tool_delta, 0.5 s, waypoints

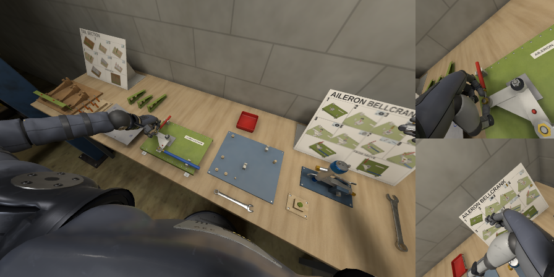R 486 255 212, -49 43 76, 87 29 40, 96, tips 15 -12 123, 21 106 124, 4 106 125, -13 107 122, -28 104 102. L -269 572 428, 0 100 -1, -36 -1 -93, 9, tips 17 -30 106, 18 -64 108, 7 -44 74, -10 -41 66, -21 -39 59. Base. Head 17 56. Camera 613, 0 83 56, 100 0 0

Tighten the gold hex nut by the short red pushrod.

R500500500500500500500 L499501500501501393501t500500500i500500500m500500500r500500500l500500500 B500500500
